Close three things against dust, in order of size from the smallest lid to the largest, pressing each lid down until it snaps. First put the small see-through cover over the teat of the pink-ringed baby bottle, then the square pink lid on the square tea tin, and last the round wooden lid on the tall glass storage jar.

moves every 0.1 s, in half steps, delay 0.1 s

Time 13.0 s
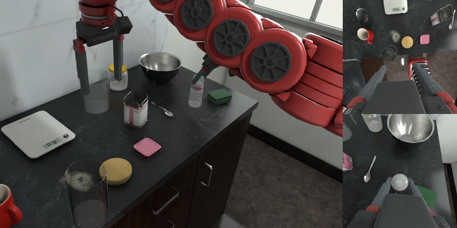C535 R541653530465587535570499572059e593600465 L470588400500600500566500575080e507526369

R503496501
R503490501
R503480501
R502464499500500500496
R502448499
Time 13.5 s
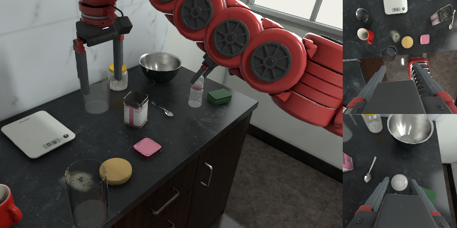C535 R541650530465587535570499571058e593599465 L470588400500600500566500575080e507526369

R501444497500500500481
R500454500
R501472502500500500479
R501490502
R501502502498500501495
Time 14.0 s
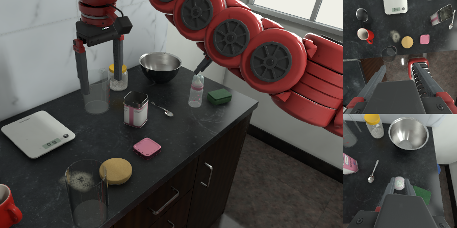C535 R541642530465587535570499572023e591595466 L470588400500600500566500575080e507526369

R503506501
R503506501
hold
hold
hold
